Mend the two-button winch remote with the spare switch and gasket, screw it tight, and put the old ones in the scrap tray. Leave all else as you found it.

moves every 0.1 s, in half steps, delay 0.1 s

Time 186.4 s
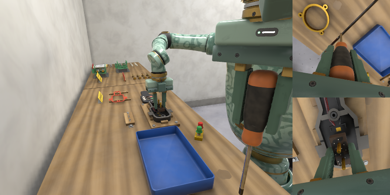C520 R511576422500600500598500521027e524507491 L535529301500600500432500573029e600486272

R497480393
R498488387
R500492388
R500496388
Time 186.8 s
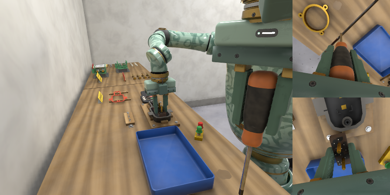C520 R510573399501600501598499521027e518505469 L535529301500600500432500573029e600486272

R499498385
R499500385
R499504385500502502500
R498506387
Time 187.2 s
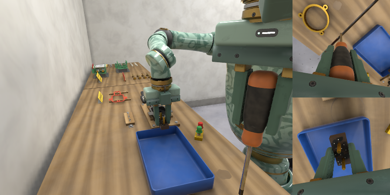C520 R509573375500600501598499520027e519506444 L535529301500600500432500573029e600486272

R500510390
R499516404
R499522424
R499520455
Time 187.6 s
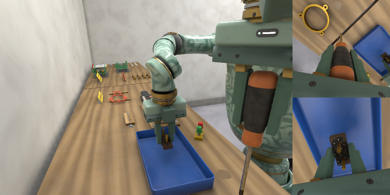C520 R509577354500600501598499520027e526512423 L535529301500600500432500573029e600486272

R498510481498500502500
R498502498
hold
hold
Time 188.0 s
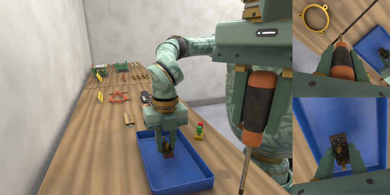C520 R509578352500600500598500520027e527513421 L535529301500600500432500573029e600486272

hold
hold
R500498502
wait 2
R500502502
R500516502
R500532500
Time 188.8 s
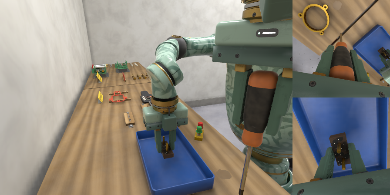C520 R509578352500600500598500520027e527514421 L535529301500600500432500573029e600486272

R502540500
R502542500498500500500
R500538500
R500532500
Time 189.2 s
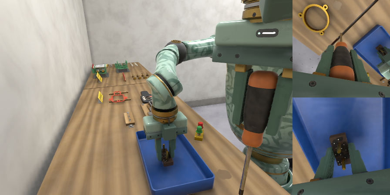C520 R509587352500600500598500520027e528520421 L535529301500600500432500573029e600486272

R502518500
hold
hold
R500500500
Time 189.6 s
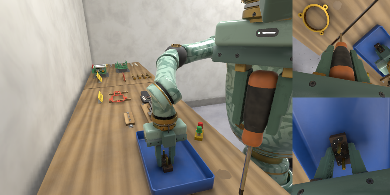C520 R509590352500600500598500520027e528521420 L535529301500600500432500573029e600486272

hold
R500500500500500500510
R502500500500500500509
hold
hold
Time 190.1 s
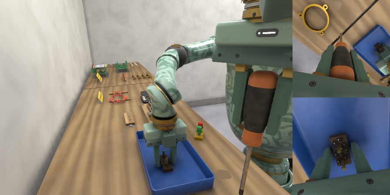C520 R509591352500600500598500520036e528522420 L535529301500600500432500573029e600486272

R500496502
R500484502
R500468500e498474500
R502454500
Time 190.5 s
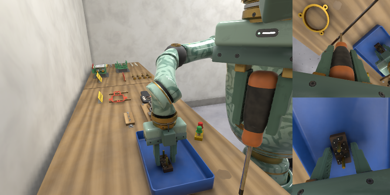C520 R508587352500600500598500520036e528519420 L535529301500600500432500573029e600486272

R503448507
R507454538
R512462572
R515472597
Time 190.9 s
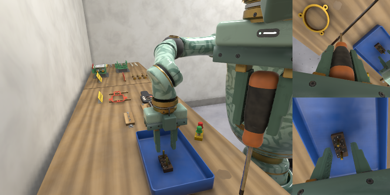C520 R510578359500600500598500520036e523511430 L535529301500600501432500573029e600486272

R519482608
R521490610
R519494610
R518496612502498498500
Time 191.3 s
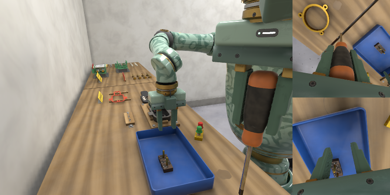C520 R514575382499600499598501520036e518506453 L535529301500600500432500573029e600486272

R518498612
R520500612
R521504610
R519506610
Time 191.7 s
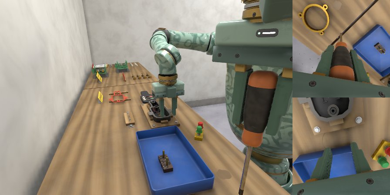C520 R518575405500600499598500521036e519505476 L535529301500600500432500573029e600486272

R519510608
R519520600
R515528587
R508536553
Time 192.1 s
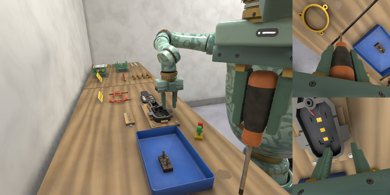C520 R522579425500600499598500521036e526508496 L535529301500600500432500573029e600486272

R504538519
R502524500
R500508498
hold
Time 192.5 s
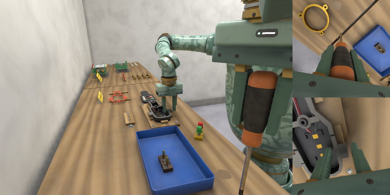C520 R522584428500600500598500521036e527512497 L535529301500600500432500573029e600486272

hold
R502500500500500500482
hold
hold
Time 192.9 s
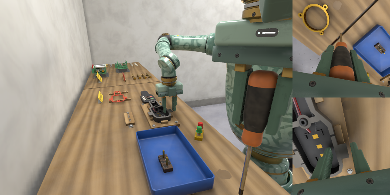C520 R522584428500600500598500521022e527512497 L535529301500600500432500573029e600486272

R502496500
R502482500
R501466494500500502495
R501460464
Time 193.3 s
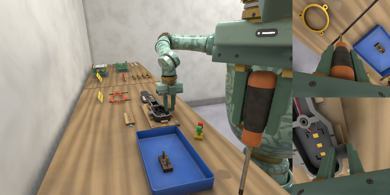C520 R522581427500600500598500521022e527509497 L535529301500600500432500573029e600486272

R501464427
R500474400
R500484390500500500500
R502492388
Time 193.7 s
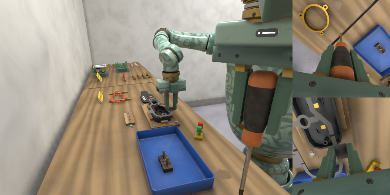C520 R522575408500600501598500521022e520504478 L535529301500600500432500573029e600486272

R503494386
R503498386
R503500386
R500502388
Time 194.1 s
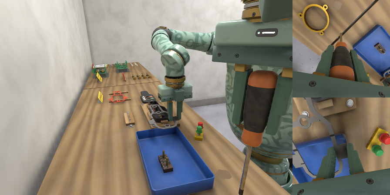C520 R522575384500600501598500521022e518504454 L535529301500600500432500573029e600486272

R500506388498502500500
R500510388
R501514392
R501520413
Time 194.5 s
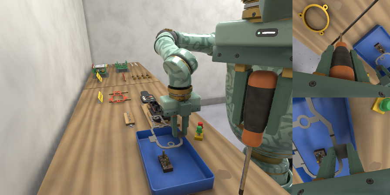C520 R522577361501600501598499520022e523508431 L535529301500600500432500573029e600486272

R501524437
R498516467
hold
hold
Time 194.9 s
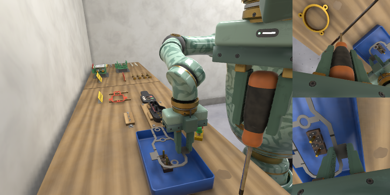C520 R522580352500600500598500520022e526512423 L535529301500600500432500573029e600486272

hold
R500514500
R500530500
R500538500
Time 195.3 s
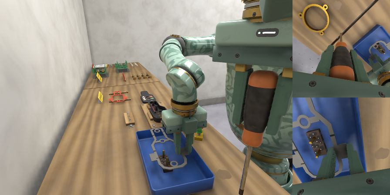C520 R522583352500600500598500520022e526514422 L535529301500600500432500573029e600486272

R500538502
R500536502
R500528500
R500516500
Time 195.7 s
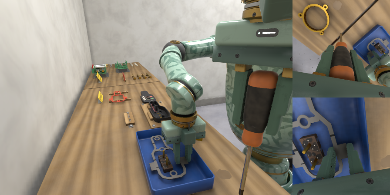C520 R521591352500600500598500520022e527519422 L535529301500600500432500573029e600486272

R502504500
hold
hold
R500498500500500500510
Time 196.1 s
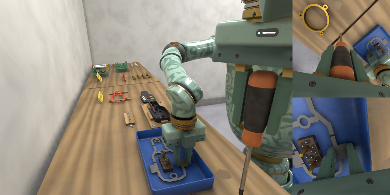C520 R521591352500600500598500520022e527520422 L535529301500600500432500573029e600486272

hold
hold
hold
R502496500
R502482500
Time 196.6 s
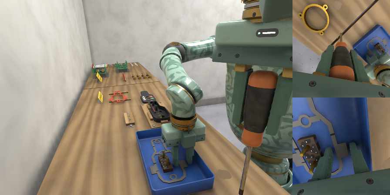C520 R521591352500600500598500520032e527519422 L535529301500600500432500573029e600486272

R502466502e498474502
R500452502e499462504
R498446508
R487454536
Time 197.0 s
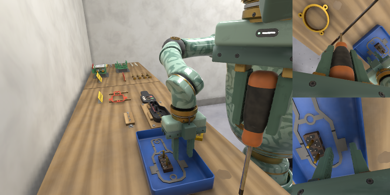C520 R521582353500600500598500520032e526513423 L535529301500600500432500573029e600486272

R472468570
R461480592
R457486600
R459492602
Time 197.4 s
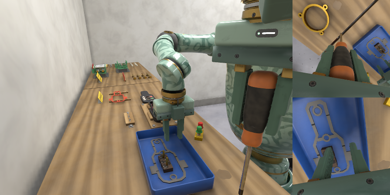C520 R514577370500600500598500520032e520508440 L535529301500600500432500573029e600486272

R459494602
R459496602
R457496602
R457496602
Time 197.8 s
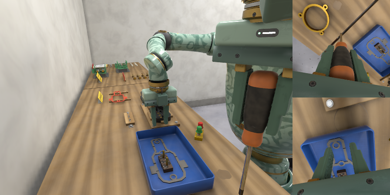C520 R506576391500600500598500520032e518508461 L535529301500600500432500573029e600486272

R459498600
R459498600
R459498600
R459498600500500502500
